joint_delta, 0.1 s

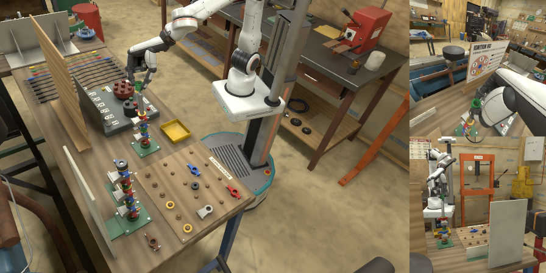R joints -25 -3 105 -50 55 77, 632 185 354, 26 29 -92, 75 -66 0, 11, tips 22 45 176, 22 90 178, 10 64 89, -14 61 79, -31 59 72. Torso joints 502. Base. Camera 755 1105 983, -30 -64 -71, -93 35 8

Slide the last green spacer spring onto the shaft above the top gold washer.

R496512507488498511489t500506499i500495499m500500500r500500500l501499500 B500500500
